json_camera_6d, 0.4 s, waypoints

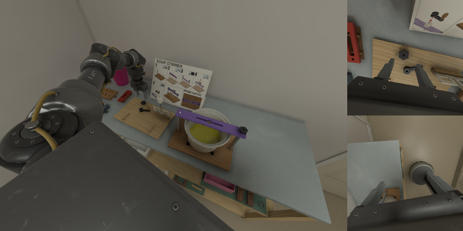R 532 209 259, 0 63 78, -24 75 -61, 110. L -228 -141 917, 0 63 77, 88 37 -30, 56. Base. Head 37 51. Camera 720, 0 -63 -78
{"right": {"position": [0.532, 0.209, 0.259], "rotation": [0.970, 0.189, -0.151, -0.241, 0.754, -0.611], "gripper": 0.110}, "left": {"position": [-0.228, -0.141, 0.917], "rotation": [0.477, -0.680, 0.556, 0.879, 0.369, -0.302], "gripper": 0.056}, "base": [0.000, 0.000, 0.000], "head": [0.641, 0.887]}

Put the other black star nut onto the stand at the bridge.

{"right": {"position": [0.533, 0.209, 0.259], "rotation": [0.970, 0.189, -0.150, -0.241, 0.754, -0.611], "gripper": 0.110}, "left": {"position": [-0.233, -0.137, 0.929], "rotation": [0.462, -0.687, 0.561, 0.887, 0.357, -0.293], "gripper": 0.056}, "base": [0.000, 0.000, 0.000], "head": [0.640, 0.887]}
